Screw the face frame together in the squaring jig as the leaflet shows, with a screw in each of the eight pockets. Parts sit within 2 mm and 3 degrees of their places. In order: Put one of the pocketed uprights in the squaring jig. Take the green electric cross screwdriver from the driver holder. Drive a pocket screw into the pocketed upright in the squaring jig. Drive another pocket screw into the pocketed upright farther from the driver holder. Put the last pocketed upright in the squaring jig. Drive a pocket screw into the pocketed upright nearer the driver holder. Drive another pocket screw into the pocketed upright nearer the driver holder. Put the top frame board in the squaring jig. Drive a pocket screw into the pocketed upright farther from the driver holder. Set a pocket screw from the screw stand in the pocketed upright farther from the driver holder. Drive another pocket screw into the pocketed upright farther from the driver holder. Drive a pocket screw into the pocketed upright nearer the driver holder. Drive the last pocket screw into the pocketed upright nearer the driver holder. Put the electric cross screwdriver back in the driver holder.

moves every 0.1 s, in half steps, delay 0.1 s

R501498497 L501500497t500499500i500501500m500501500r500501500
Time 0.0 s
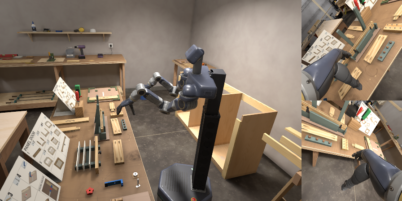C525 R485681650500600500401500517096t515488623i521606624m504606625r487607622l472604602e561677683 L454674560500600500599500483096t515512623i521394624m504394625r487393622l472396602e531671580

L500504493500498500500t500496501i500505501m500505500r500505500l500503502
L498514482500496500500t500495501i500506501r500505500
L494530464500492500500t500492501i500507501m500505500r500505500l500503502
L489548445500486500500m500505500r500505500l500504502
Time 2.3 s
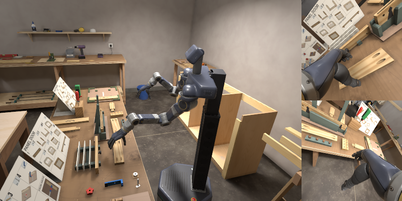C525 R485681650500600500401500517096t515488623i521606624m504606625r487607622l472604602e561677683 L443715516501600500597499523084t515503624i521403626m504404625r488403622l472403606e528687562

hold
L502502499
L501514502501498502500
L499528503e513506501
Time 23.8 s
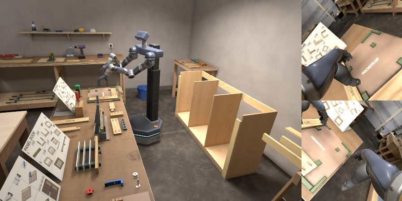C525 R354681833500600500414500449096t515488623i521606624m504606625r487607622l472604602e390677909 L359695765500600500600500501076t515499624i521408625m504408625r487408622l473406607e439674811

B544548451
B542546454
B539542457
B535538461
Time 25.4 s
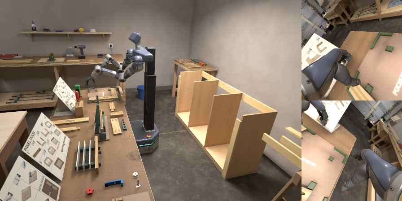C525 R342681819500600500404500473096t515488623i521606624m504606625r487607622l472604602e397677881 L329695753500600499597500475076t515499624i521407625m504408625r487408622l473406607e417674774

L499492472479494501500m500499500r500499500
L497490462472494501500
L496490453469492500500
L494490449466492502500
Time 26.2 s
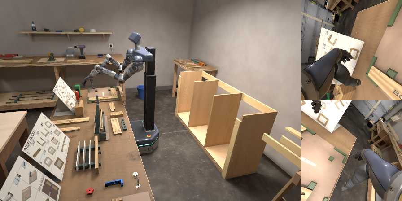C525 R342681819500600500404500474096t515488623i521606624m504606625r487607622l472604602e397677881 L327691734501590457599492487078t515500624i521407625m504407625r487407622l473406608e416677770

L496492448465492501500e500508488
L494492449463492502500
L494492449464492504500
L493492448466492502500
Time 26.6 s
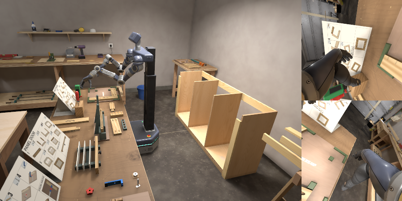C525 R342681819500600500404500474096t515488623i521606624m504606625r487607622l472604602e397677881 L325688722504576435599491495078t515500624i521407625m504407625r487407622l473406608e416679767

L493492448465494501500
L495492447465494501500
L495494447466492502500
L495494447466492502500
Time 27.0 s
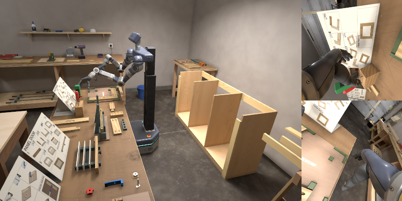C525 R342681819500600500404500474096t515488623i521606624m504606625r487607622l472604602e397677881 L323686709507556418600491503078t515500624i521407625m504407625r487407622l473406608e416682761

L493494448463492502500
L493494448463492502500
L495494447466492502500
L494494445466494502500
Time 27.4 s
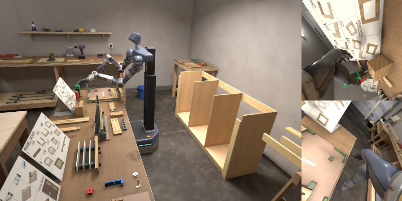C525 R342681819500600500404500474096t515488623i521606624m504606625r487607622l472604602e397677881 L321684697513532406599494511078t515500624i521407625m504407625r487407622l473406608e415685755

L495494447468494501500
L495496451469494500500
L496496464478494502500
L500496477487496501500
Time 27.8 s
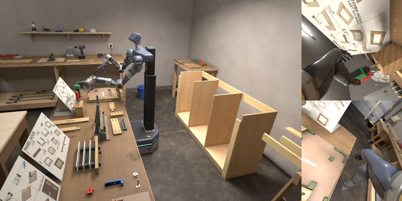C525 R342681819500600500404500474096t515488623i521606624m504606625r487607622l472604602e397677881 L320682686517510402598498517078t515500624i521407625m504407625r487407622l473406608e414685747

L501496490493500500500
hold
L504500500500500500500
hold
L503500498
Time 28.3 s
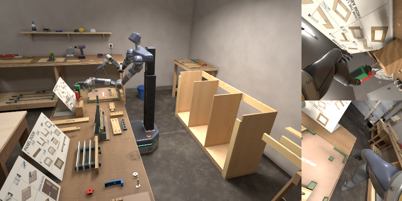C525 R342681819500600500404500474096t515488623i521606624m504606625r487607622l472604602e397677881 L320682685518505402598500518078t515500624i521407625m504407625r487407622l473406608e413685745

L504498491
L508500479e502502499
L512502459501502502500e507508493
L514500447501504502500
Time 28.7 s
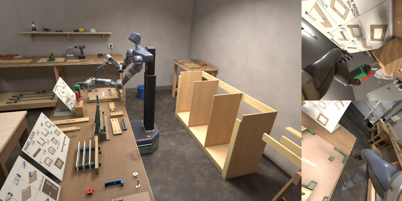C525 R342681819500600500404500474096t515488623i521606624m504606625r487607622l472604602e397677881 L320682682518505402598500518078t515500624i521407625m504407625r487407622l473406608e413686745

L516500443
L512502448500502500500
L511502450
L511500453
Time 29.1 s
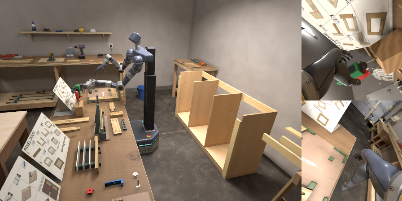C525 R342681819500600500404500474096t515488623i521606624m504606625r487607622l472604602e397677881 L323683670516506402599500516078t515500624i521407625m504407625r487407622l473406608e415688741

L510502456
L510502456
L508502457
L508500460
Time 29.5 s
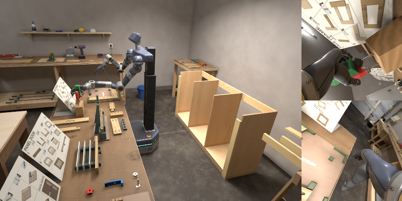C525 R342681819500600500404500474096t515488623i521606624m504606625r487607622l472604602e397677881 L324683660516506402599500516078t515500624i521407625m504407625r487407622l473406608e416688737

L508500471
L505500482
hold
hold
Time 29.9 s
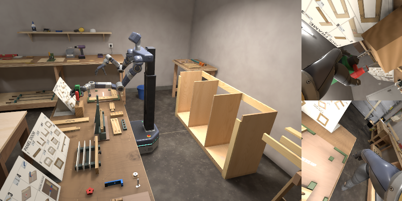C525 R342681819500600500404500474096t515488623i521606624m504606625r487607622l472604602e397677881 L325684654516506402599500516078t515500624i521407625m504407625r487407622l473406608e415688735

Lt500496500i500505500m500504500r500504500l500504502
Lt500495500m500505500l500505502
Lt500495500i500505500m500505500r500505500
Lt500495500i500505500m500505500r500505500l500505500
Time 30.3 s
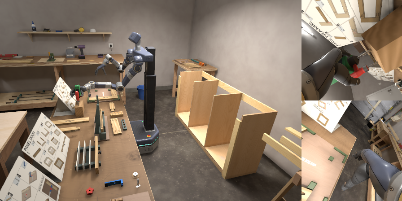C525 R342681819500600500404500474096t515488623i521606624m504606625r487607622l472604602e397677881 L325684654516506401599500516070t515496624i521411625m504411625r487410622l473410609e415688735

Lt500495500i500505500m500505500r500505500
Lt500496500i500505500m500505500r500505500l499503500
Lt500496500i500505500m500505500r500505500l499505500
Lt500496500i500505500m500505500r500505500
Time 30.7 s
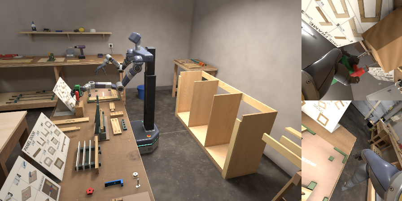C525 R342681819500600500404500474096t515488623i521606624m504606625r487607622l472604602e397677881 L325684654516506401599500516059t515491624i521417625m504417625r487417622l472415609e415688735

Lt500496500i500505500m500505500r500505500l500504500
Lt500496500i500505500m500505500r500505500l500504500
Lt500496500i500505500m500505500r500505500l500505500
Lt500496500i500505500m500505500r500505500l500504500
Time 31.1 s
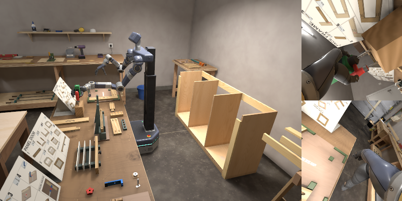C525 R342681819500600500404500474096t515488623i521606624m504606625r487607622l472604602e397677881 L325684654516506401599500516047t515486624i521424625m504424625r487423622l472422609e415688735

Lt500495500i500505500m500505500r500505500l500505500
Lt500495500i500505500m500505500r500505500l500505500
Lt499500500i500505500m500505500r500505500l500501500
Lt500502500i500505500m500505500r500505500l500498500
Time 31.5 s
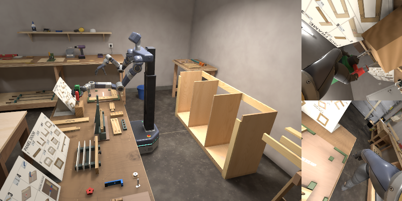C525 R342681819500600500404500474096t515488623i521606624m504606625r487607622l472604602e397677881 L325684654516506401599500516036t515481624i521430625m504430626r487429622l472428609e415688735

Li500505500m500505500r500506500
Li500505500m500506500r500506500
Li500505500m500506500r500506500
Li500505500m500506500r500506500
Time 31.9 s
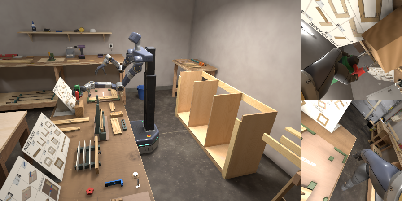C525 R342681819500600500404500474096t515488623i521606624m504606625r487607622l472604602e397677881 L325684654516506401599500516031t515483624i521437625m504437626r487437622l472426609e415688735

Li500505500m500506500r500506500
Li500505500m500506500r500506500
Li500505500m500506500r500506500
Li500505500m500506500r500506500
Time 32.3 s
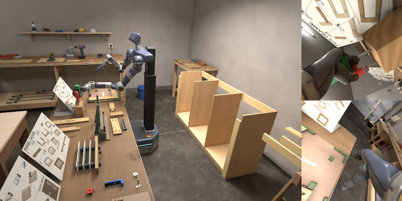C525 R342681819500600500404500474096t515488623i521606624m504606625r487607622l472604602e397677881 L325684654516506401599500516024t515483624i521443626m504445626r487444622l472426609e415688735

Lt500496500i500503500m500502500
Lt501480497i500508497m500503498r500504499l500501500
Lt503465490i499516492m501506495
Lt504459483i498522488m501509494l500502500
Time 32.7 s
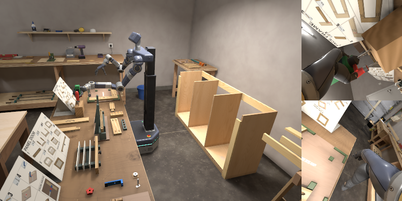C525 R342681819500600500404500474096t515488623i521606624m504606625r487607622l472604602e397677881 L325684654516506401599500516012t516475624i521446625m504450624r487450622l472426609e415688735

Lt503466486i498522488l500504500
Lt503471488i498519490r502506497
Li498517492l501505500
Li499517492l501505500
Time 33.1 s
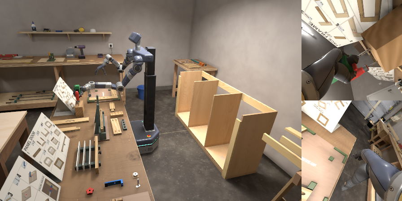C525 R342681819500600500404500474096t515488623i521606624m504606625r487607622l472604602e397677881 L325683654516505401599499516000t516469621i521450622m505458619r488453620l472428609e416688735

Lm500499500r500501499
hold
hold
L502488499l501504499
L502474499
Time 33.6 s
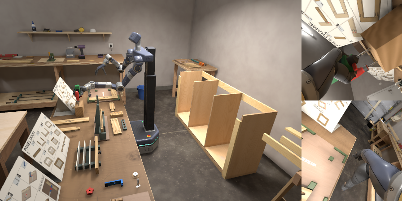C525 R342681819500600500404500474096t515488623i521606624m504606625r487607622l472604602e397677881 L325683654516505401599499516001t516470621i520450623m505457619r488454619l472431609e415688735

L501450502
L503432501e481482514
L503420501t501470489
L501418502
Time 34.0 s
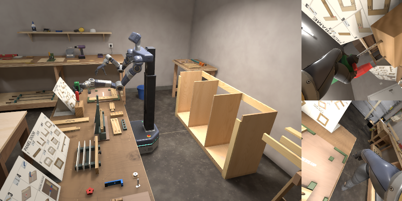C525 R342681819500600500404500474096t515488623i521606624m504606625r487607622l472604602e397677881 L326674654516505401599498516001t517469621i520450623m505457619r488454619l473433608e414687736

L503420501
L503420501
L503424501
L503430501
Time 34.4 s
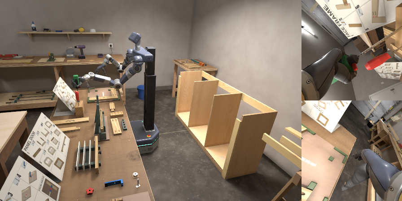C525 R342681819500600500404500474096t515488623i521606624m504606625r487607622l472604602e397677881 L325657654516505401599499516001t516470621i520450623m505457619r488454619l472433608e409682738

L504448500
L503466498
L503484498501500502500
hold
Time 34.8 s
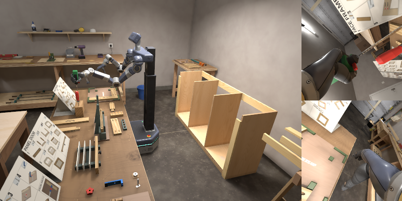C525 R342681819500600500404500474096t515488623i521606624m504606625r487607622l472604602e397677881 L325647654516506401599500516001t516470621i520450623m505457619r488454619l472433608e405677739

hold
Lt501471489i500516493l502501500
hold
L504496502
Li500518492r500500501
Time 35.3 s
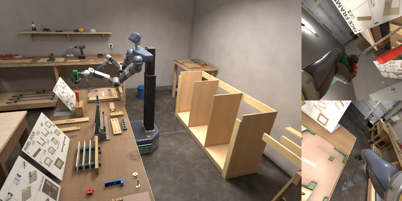C525 R342681819500600500404500474096t515488623i521606624m504606625r487607622l472604602e397677881 L325647654516506401599500516001t516470621i519449623m505457619r488454619l473433608e405677739

hold
L504498500
Lt500471489i499517491r500502499l500501500
Le498494504
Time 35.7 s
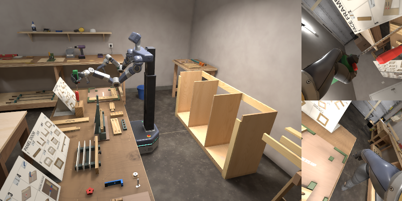C525 R342681819500600500404500474096t515488623i521606624m504606625r487607622l472604602e397677881 L325647654516506401599500516002t516470621i521449623m505457619r488453620l473433608e405677739

R503490501e500490500 L503490501e496486505
R503476501e499476498 L503474501i499515493l501502500e497472502
R503460501e497464499 L503458501e497460499
R504450500e493454500 L504448500e494452499
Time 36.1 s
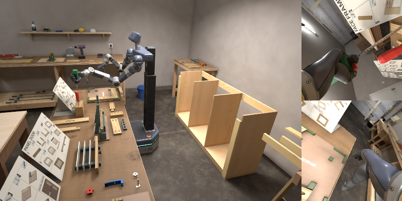C525 R342679819500600500404500474096t515488623i521606624m504606625r487607622l472604602e397675881 L325645654516506401599500516001t516470621i521450622m505457619r488454620l473433608e405674740

R504448500e492452498 L504448500i498514494e494452499
R502452499e494456499 L503452501e496454498
R502458499e499458498 L502456499e497456499
R503460501e500460500 L503458498e497456499
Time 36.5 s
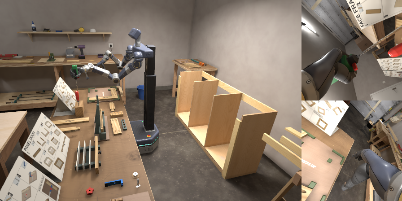C525 R342668819500600500404500473096t515488623i521606624m504606625r487607622l472604602e396665881 L325634655516506401599500516001t516470621i522449623m505457619r488454620l473433608e404665739

R503458501e499460498 L504456500e497458499
R503460501e499460498 L503458501e499458498
R502464499e502462499 L503462501e499460498
R502474499e508470497 L504472500e503466498
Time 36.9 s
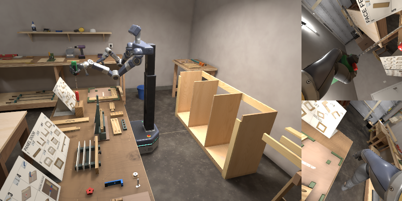C525 R342659819500600500404500473096t515488623i521606624m504606625r487607622l472604602e396656881 L325625654516506401599500516001t516470621i522449623m505457619r488454620l473433608e404656740

R503486501e506484498 Le502480499
hold
hold
hold
